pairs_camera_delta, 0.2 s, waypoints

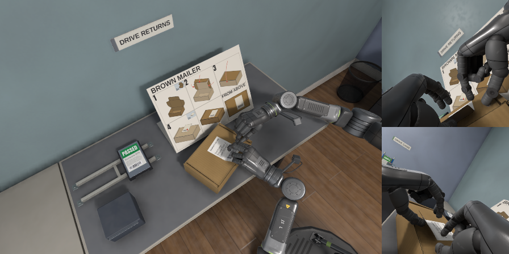R 190 48 839, -46 77 44, -77 -10 -63, 4, tips 15 33 124, 15 61 125, 6 43 74, -10 40 66, -22 39 60. L 160 92 804, -59 -7 80, 51 74 44, 25, tips 15 -27 124, 23 -66 125, 6 -67 125, -10 -40 66, -21 -39 59. Base. Camera 1644, -8 -56 -82

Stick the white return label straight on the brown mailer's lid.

R: position x=+0 y=+3 z=+3 rotation rx=+0.1 ry=+0.2 rz=-0.2 grip=+9 thumb thumb_x=-1 thumb_y=-9 thumb_z=+2 index index_x=+0 index_y=+1 index_z=+0 middle middle_x=+0 middle_y=+0 middle_z=+0 ring ring_x=-1 ring_y=+0 ring_z=+0 little little_x=+0 little_y=+0 little_z=+1 | L: position x=+1 y=-3 z=+1 grip=-1 thumb thumb_x=+0 thumb_y=-1 thumb_z=+0 middle middle_x=+0 middle_y=-1 middle_z=-1 ring ring_x=+0 ring_y=+0 ring_z=+0 little little_x=+0 little_y=+0 little_z=+0 | base forward=+0 left=+0 turn_left=+0.0
